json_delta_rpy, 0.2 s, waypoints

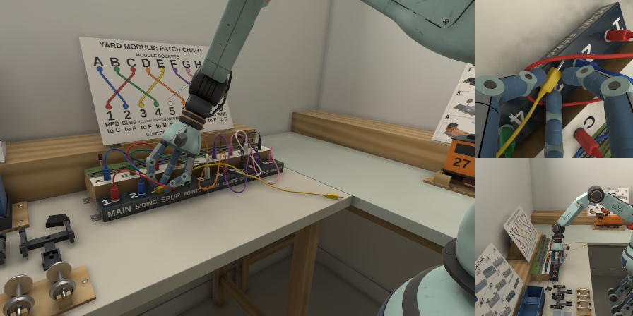R 540 136 51, 1 49 -87, 88 42 24, 21, tips 0 -18 146, 16 9 147, -16 9 147. Base. Camera -39 349 326, 76 -56 -33, -58 -81 4

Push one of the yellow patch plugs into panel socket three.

{"arm": {"position": {"x": 0.0, "y": 0.0, "z": -4.7}, "rotation": {"roll": -0.1, "pitch": -0.1, "yaw": 0.0}, "grip": 0.09, "thumb": {"thumb_x": 0.0, "thumb_y": 4.3, "thumb_z": 0.4}, "index": {"index_x": -4.0, "index_y": -3.0, "index_z": 0.0}, "middle": {"middle_x": 4.5, "middle_y": -1.9, "middle_z": 0.2}}, "base": {"forward": 0.1, "left": 0.0, "turn_left": 0.0}}
